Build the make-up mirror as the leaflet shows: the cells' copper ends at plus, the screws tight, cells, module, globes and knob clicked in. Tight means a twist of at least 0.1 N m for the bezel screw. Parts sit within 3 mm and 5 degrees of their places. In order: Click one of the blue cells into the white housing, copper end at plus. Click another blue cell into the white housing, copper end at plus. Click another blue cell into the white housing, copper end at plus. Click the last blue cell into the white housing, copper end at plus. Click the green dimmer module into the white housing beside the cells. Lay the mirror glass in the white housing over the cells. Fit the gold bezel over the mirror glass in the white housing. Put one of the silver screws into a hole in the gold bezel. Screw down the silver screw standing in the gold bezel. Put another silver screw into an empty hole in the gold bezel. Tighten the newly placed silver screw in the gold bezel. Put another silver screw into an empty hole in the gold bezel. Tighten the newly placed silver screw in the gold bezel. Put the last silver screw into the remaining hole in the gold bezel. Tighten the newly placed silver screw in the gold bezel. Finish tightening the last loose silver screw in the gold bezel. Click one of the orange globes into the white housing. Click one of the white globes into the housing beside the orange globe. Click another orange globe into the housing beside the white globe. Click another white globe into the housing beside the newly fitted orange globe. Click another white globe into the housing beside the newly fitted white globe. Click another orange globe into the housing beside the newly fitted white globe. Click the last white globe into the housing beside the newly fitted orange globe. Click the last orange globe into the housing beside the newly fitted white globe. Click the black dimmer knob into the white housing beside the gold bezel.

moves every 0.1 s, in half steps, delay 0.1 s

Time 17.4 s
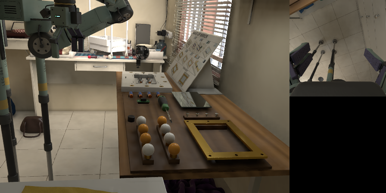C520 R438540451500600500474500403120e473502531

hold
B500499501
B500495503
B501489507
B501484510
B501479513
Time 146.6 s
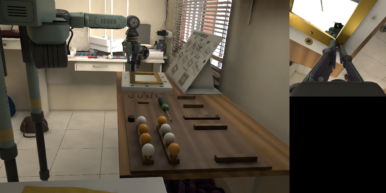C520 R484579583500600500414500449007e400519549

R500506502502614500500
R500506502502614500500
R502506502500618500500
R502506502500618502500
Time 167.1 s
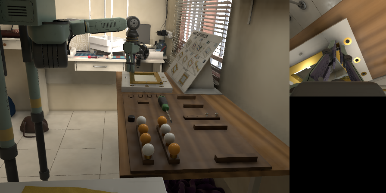C520 R485580584501600500552500586008e401530552

R502502500500620500500e506516503
R502502500502620500500
R500502500502618500500
R500502500502622500500
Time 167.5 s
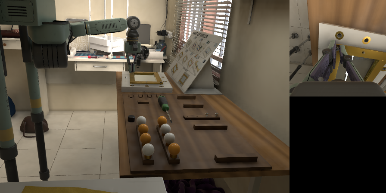C520 R485580583500600500599500514008e401532552

R500502500502622500500
R500502500500620500500
R500502500500612500500
R500502500500570500500
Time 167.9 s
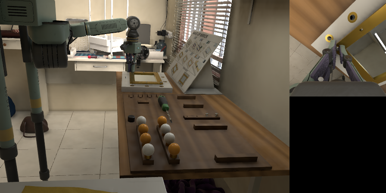C520 R485580583500600500572500431007e401533552

hold
R500502500500504500500
hold
R500502500500500500510
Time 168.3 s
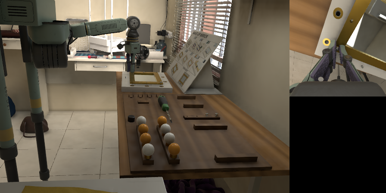C520 R485580583500600500548500412007e401534552

R500500500500500500506
R500500500500492500500
R500500502500450500500
R499500504500406500500
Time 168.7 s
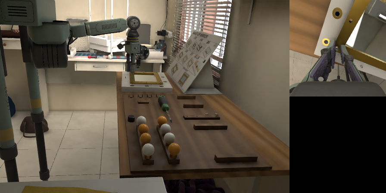C520 R485580583500600500549500413013e402533552

R499500504500384500500
R499500504500380500500e500498500
R500500502500380500500
R500500500500382500500
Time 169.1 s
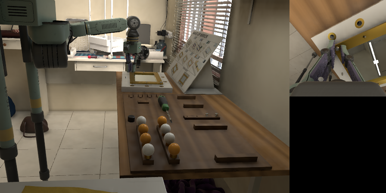C520 R485580584500600500596500473013e401532552

R500500500500382500500
R500500502500382500500
R500500502500382500500
R500500500500382500500
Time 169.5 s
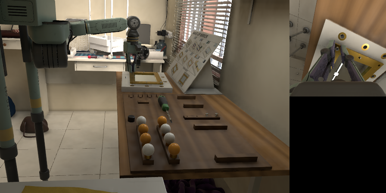C520 R485580584500600500582500558013e401531552

R498500500500382500500
R498500502500380500500
R498500502500382500500
R500500500500382500500
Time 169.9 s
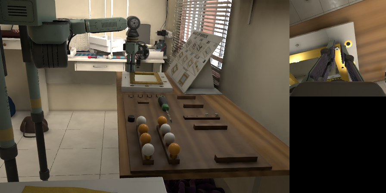C520 R485580584500600500507500600013e401528551

R498500498500380500500e494494497
R498500500500380498500
R498500500500382498500
R500500498498380500500
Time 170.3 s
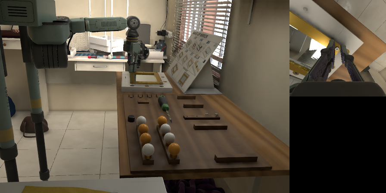C520 R484580584500600500427500568013e400526551

R500500498498380500500
R500500498500382500500
R500500498500384500500
R500500498500380500500
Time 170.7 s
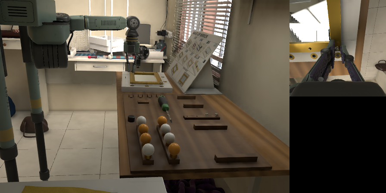C520 R484580583500600500401500487013e400522550

R502502500500380500500e502490498
R502502498498380500500
R502502498498380500500
R502502500500388500487
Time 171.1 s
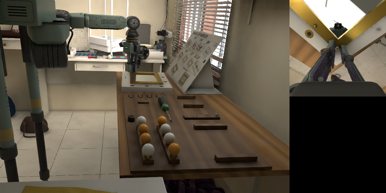C520 R485580583500600500448500414013e401519550

R500502500500430500500
R500502500500474500500
hold
hold
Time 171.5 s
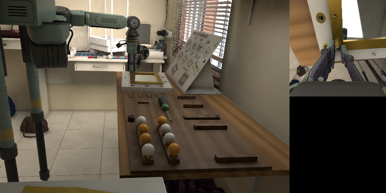C520 R485580583500600500499500400013e401516549

hold
hold
hold
hold
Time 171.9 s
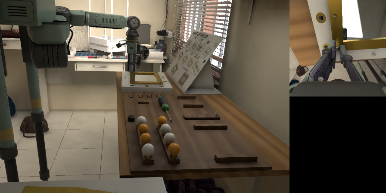C520 R485580583500600500499500400009e401516549

hold
R500502500500508500500
R500502500500550500500
R500502500500594500500
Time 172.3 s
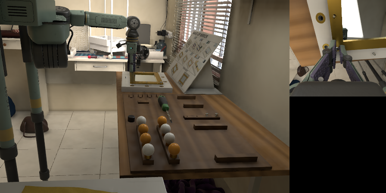C520 R485580583500600500497500400007e401516549

R500502500500614500500
R500502502500620500500
R500502502500618500500
R500502502500620500500
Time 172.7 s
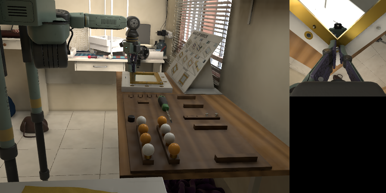C520 R485580583500600500428500431007e400520550

R500502502500620500500
R500502502500620500500
R500502502502620500500
R502502502502618500500
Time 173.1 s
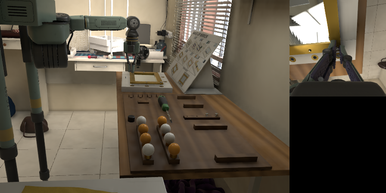C520 R484580583500600500401500514007e400523551

R502502502500622500500e503522505
R502502502500622500500
R502502502500618500500
R502500500502620500500
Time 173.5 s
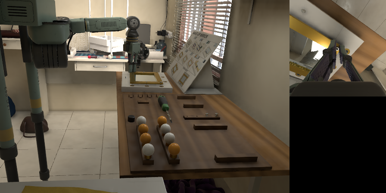C520 R485580584500600500449501586007e401527551

R502500500502622500500
R502500500500622500500
R502500500500622500500
R502500500502620500500
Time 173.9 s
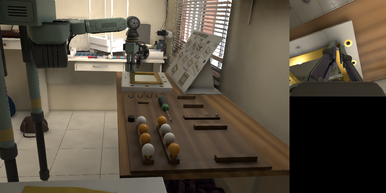C520 R485580584500600500535500594007e401529552

R500500500502620500500
R500500500500612500500
R500500500500570500500
hold
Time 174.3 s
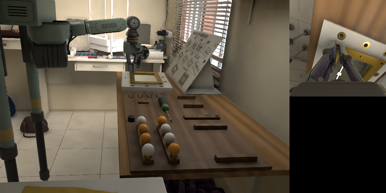C520 R485580583501600500594500533006e401531552

R500500500500504500500
hold
R500500500500500500510
R500500502500500500506
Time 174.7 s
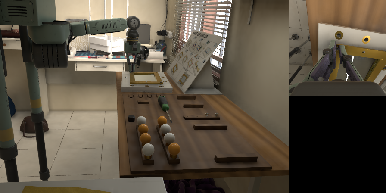C520 R485580583501600500597499522006e401531552

R500500502500492502500
R498500502500454502500
R498500502500412500500
R498500502500390500500e498498500
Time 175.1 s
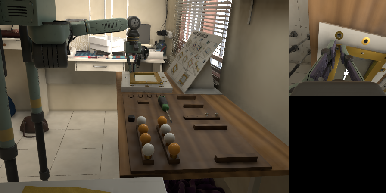C520 R485580584500600500594500535012e402531552

R498500500500390500500
R500502500500388500500
R498500500500386500500
R498500500500388500500
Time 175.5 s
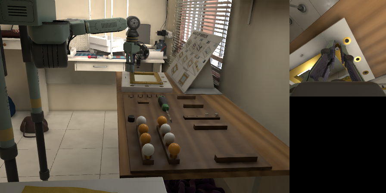C520 R485580584500600500538500593013e401530552

R498500500500390500500
R500502500498390500500
R500502500498390500500
R500502500500390500500
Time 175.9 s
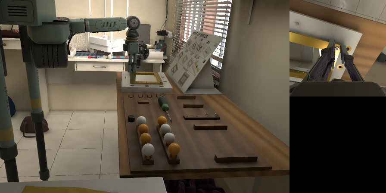C520 R485580584500600500456500590013e401527551

R498502500500396500487
R498502500500434500500
R500502500500476500500
hold
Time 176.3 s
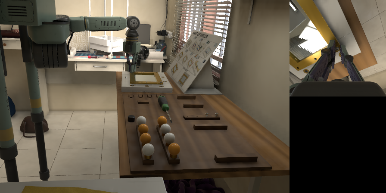C520 R484580583500600500409501541010e400525551

hold
hold
R500502500500508500500
R500502502502548500500
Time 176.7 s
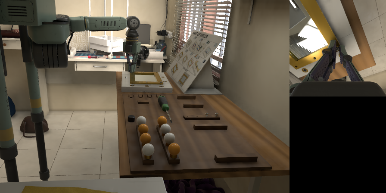C520 R485580583500600500408501540007e400524551

R500502502502588500500
R502502502500608500500
R502502502500610500500e505522505
R502502502500612500500
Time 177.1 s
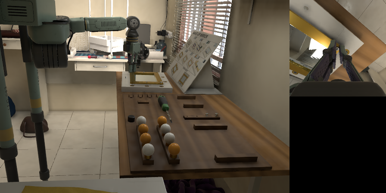C520 R485580584500600500442500581007e401526551

R502502502500612500500
R502502500500612500500
R502502500500614500500
R502502500500612500500
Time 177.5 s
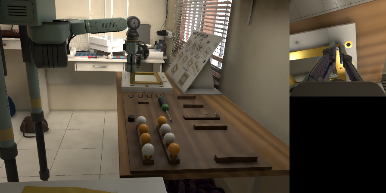C520 R485580584500600500521500598007e401529552

R502502500500612500500
R502502500500610500500
R500502500500606500500
R500502500500566500500
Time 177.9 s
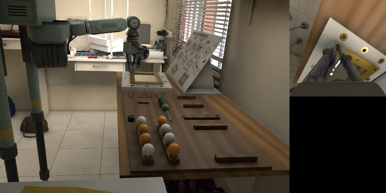C520 R485580584500600500586500550007e401531552

R500500500500524500500
hold
hold
R500500500500502500510
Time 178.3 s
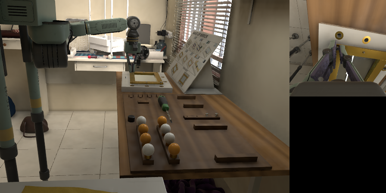C520 R485580583500600500597500523007e401532552

R500500500500494500506
R500500502500454500500
R498500502500412502500
R498500500500392502500
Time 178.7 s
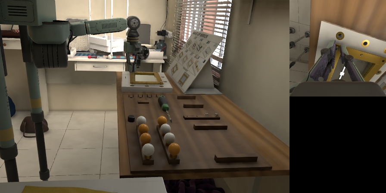C520 R485580584501600500589500545012e401531552

R498500500500390500500
R498500500500390500500
R498500502500386500500e500500500
R500500500500388500500
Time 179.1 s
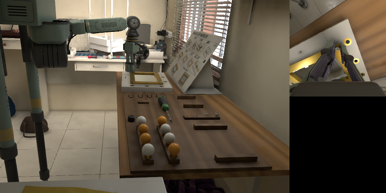C520 R485580584500600500528500596013e401529552

R500500500500388500500
R498502500500388500500
R498502500500388500500
R500502500500388500500
